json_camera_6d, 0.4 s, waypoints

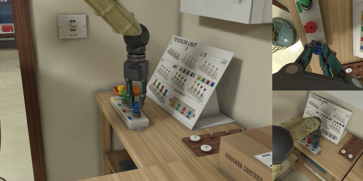R 2 39 1084, 0 95 32, 98 6 -19, 23. Camera 443, 0 -94 -33
{"arm": {"position": [0.002, 0.039, 1.084], "rotation": [0.195, -0.314, 0.929, 0.981, 0.060, -0.186], "gripper": 0.023}}

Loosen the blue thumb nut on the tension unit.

{"arm": {"position": [0.001, 0.038, 1.085], "rotation": [-0.643, -0.253, 0.723, 0.766, -0.210, 0.608], "gripper": 0.000}}
